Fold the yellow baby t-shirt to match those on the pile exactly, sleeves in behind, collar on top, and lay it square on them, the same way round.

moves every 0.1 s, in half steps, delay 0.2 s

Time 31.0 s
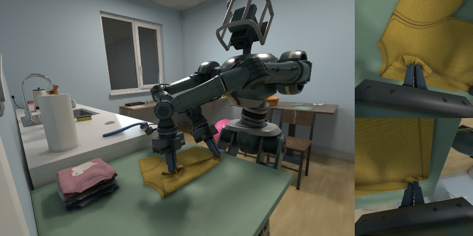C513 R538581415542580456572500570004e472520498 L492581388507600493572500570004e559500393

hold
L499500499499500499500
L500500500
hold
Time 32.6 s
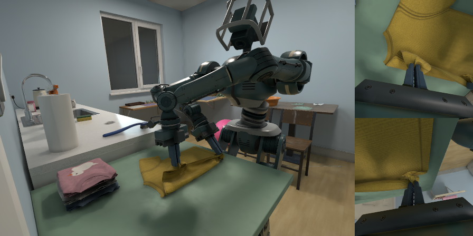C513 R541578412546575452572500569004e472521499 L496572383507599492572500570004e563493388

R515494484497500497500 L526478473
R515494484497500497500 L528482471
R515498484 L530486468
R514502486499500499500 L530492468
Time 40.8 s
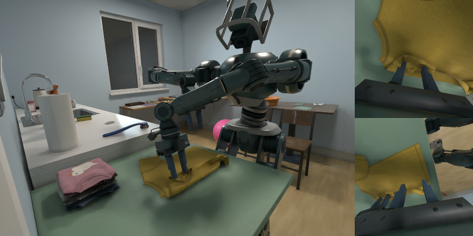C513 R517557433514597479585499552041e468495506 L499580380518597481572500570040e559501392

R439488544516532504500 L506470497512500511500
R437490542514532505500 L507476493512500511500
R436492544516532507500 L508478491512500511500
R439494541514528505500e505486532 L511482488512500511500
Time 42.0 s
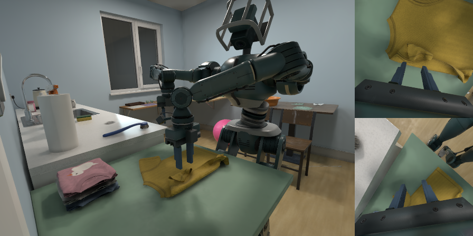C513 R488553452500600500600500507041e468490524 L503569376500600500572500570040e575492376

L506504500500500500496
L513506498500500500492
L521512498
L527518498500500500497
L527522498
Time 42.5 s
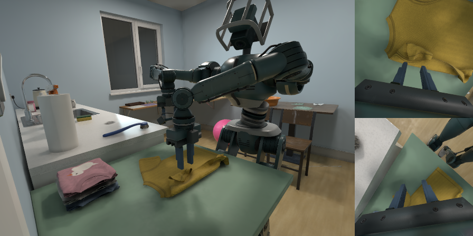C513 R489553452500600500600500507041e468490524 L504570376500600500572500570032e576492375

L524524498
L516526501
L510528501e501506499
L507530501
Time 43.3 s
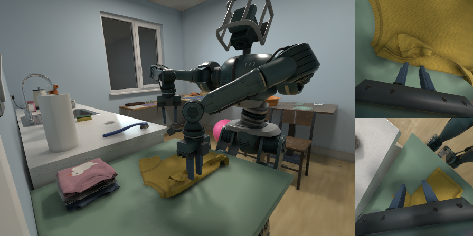C513 R489553452500600500600500507041e468490524 L511580376500600500572500570029e580495371

L497502503
L494500506
L492500509
L489500512
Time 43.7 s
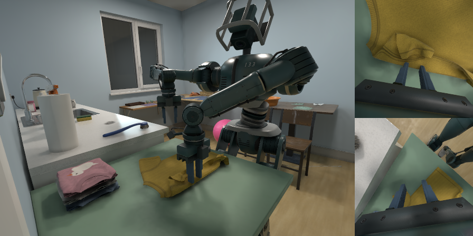C513 R489553452500600500600500507041e468490524 L511583376500600500572500570029e579496372

L486500514
L485500516
L486500514
L486500514
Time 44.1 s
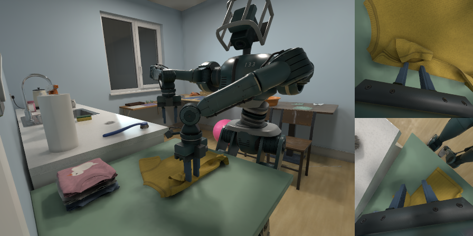C513 R489553452500600500600500507041e468490524 L508583379500600500572500570029e577497373

L485500516
L486500514
L486500514
L486500514
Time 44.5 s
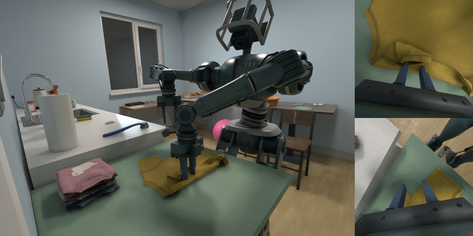C513 R489553452500600500600500507041e468490524 L505583382500600500572500570029e574497375

L486500514
L486502514
L486502514
L488500513
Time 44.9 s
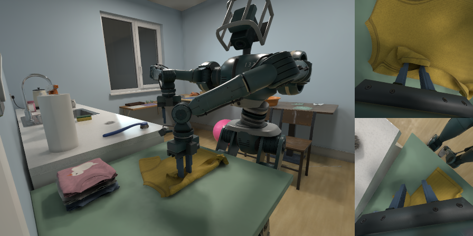C513 R489553452500600500600500507041e468490524 L502583385500600500572500570029e572498378

L489500512
L493500507
L496500504
hold
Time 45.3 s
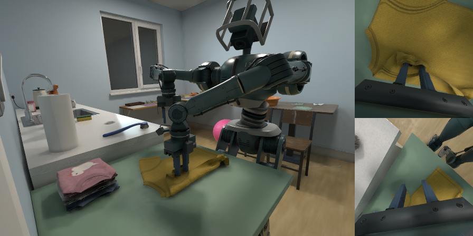C513 R489553452500600500600500507041e468490524 L500583388500600500572500570029e569499380

hold
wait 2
L497500500
L494500503
L493500507
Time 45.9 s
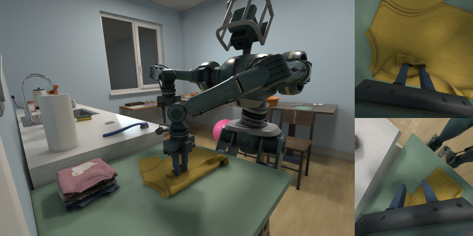C513 R489553452500600500600500507041e468490524 L499583388500600500572500570029e569499380

L492500512
L488500513
L485500516
L485500516503500500500
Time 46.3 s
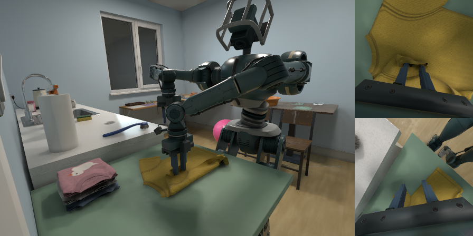C513 R489553452500600500600500507041e468490524 L498583390500600500572500570029e568500382

L486500514
L485500513
L485500516
L485500516
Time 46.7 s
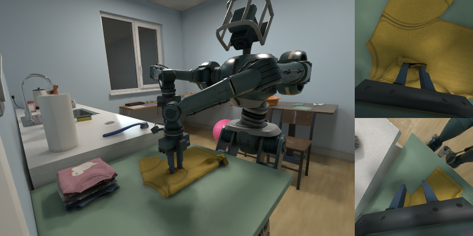C513 R489553452500600500600500507041e468490524 L495583393500600501572499570029e565501384

L485500516
L485500516
L485500516
L486500514
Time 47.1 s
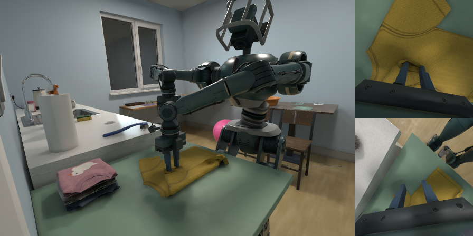C513 R489553452500600500600500507041e468490524 L491583396500600501572499570029e562502388

L489500512
L492500509
L496498504
L500490503
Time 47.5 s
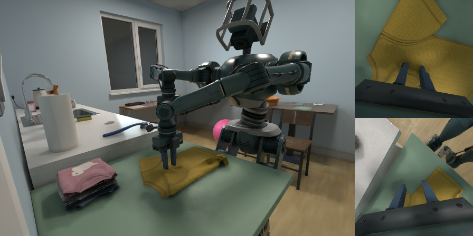C513 R489553452500600500600500507041e468490524 L489583399500600501572499570029e560503391

L504480504
L511466505
L519458507
L527456504
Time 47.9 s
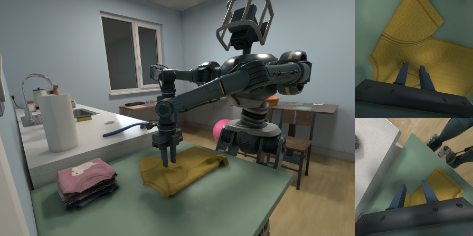C513 R489553452500600500600500507041e468490524 L489580400500600501572500570029e560502391

L534462499e526452473
L544466492e532456467
L551470488
L559476484
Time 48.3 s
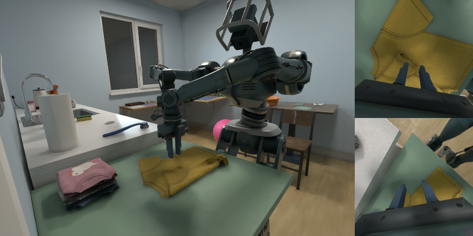C513 R489553452500600500600500507041e468490524 L495571400500600501572500570029e564493386

L562482482
L552490483
L535494486
L518500493499500499500
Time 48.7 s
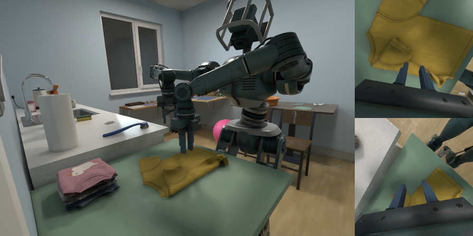C513 R489553452500600500600500507041e468490524 L507567397500600501572500570029e574486377

hold
hold
hold
L510500498503500503500
L524500495506500506500
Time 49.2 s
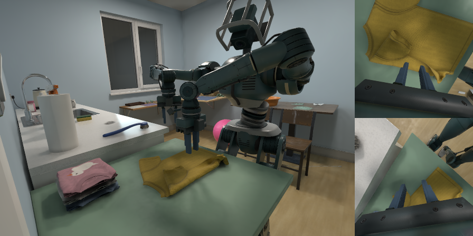C513 R489553452500600500600500507041e468490524 L510566396500600500572500570029e578484375

L546500489512500511500
L563500486517500517500
L577500485523500522500
L583500488526500525500
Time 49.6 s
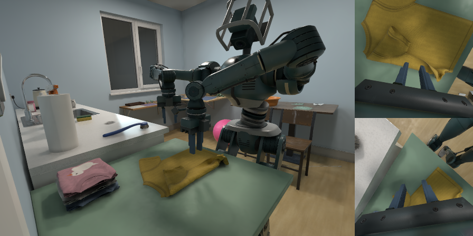C513 R489553452500600500600500507041e468490524 L515566395496600504572500570029e584484370

L578502491527500526500
L568504498526500525500
L555504503526502525500e610534486
L546506510527502523500e593536495
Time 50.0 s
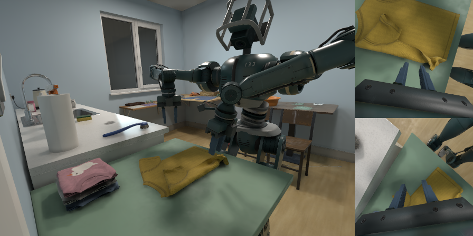C513 R489553452500600500600500507041e468490524 L532567392479595522572500570029e611488359

L537512513529500525500
L533518518527500526500
L529526519526500525500
L526530522526500525500
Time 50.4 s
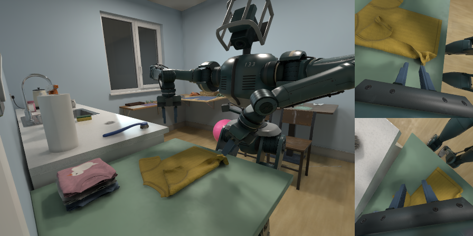C513 R489553452500600500600500507041e468490524 L542568394462584540572499569029e632496358

L520532522525500523500
L515530519522500521500
L509522514514500514500
L504514510509500508500
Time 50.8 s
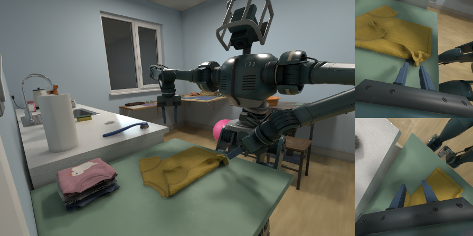C513 R489553452500600500600500507041e468490524 L547574399449567554572500569029e644507360

L502506504
L501504501501500501500
hold
hold
